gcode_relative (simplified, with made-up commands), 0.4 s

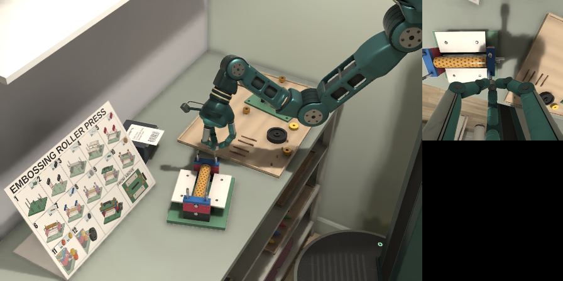R 561 93 161, 0 -1 -100, -56 -83 0, 12, tips 0 -14 151, 12 7 151, -13 7 151. Base. Camera 451 1415 1303, 7 -76 -65, -99 -10 1

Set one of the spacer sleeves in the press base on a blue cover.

G91 G1 X-0.7 Y2.7 Z-0.7 A0.0 B0.0 C0.0 S0.0
